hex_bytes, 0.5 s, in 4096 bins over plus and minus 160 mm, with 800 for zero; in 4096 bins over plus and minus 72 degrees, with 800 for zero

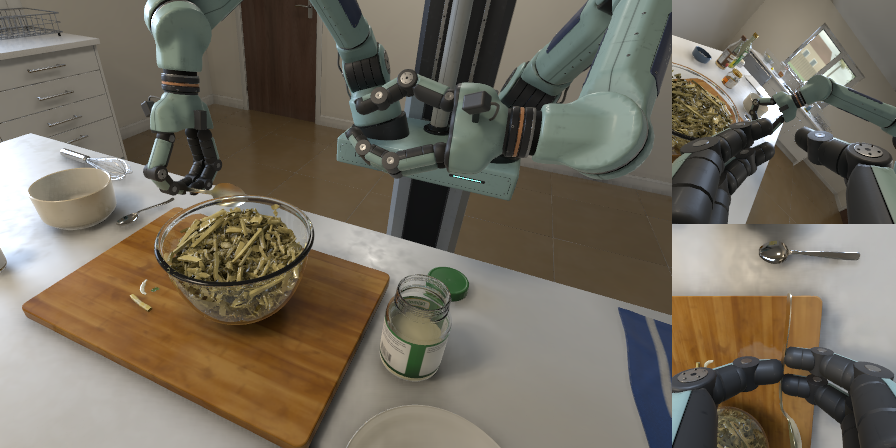R -262 369 632, -5 97 -22, 45 22 86, 0, tips 0 -11 156, 15 8 158, -15 7 159. L 51 184 522, -93 11 35, 13 -79 60, 23, tips 0 24 177, 15 -22 178, -15 -22 178. Camera 459, 3 56 83, 100 -5 0

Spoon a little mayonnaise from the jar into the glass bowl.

5AF83C65F8526B9644FFF800800800800800800800800800800800800800800800D79800800800800800800800800800
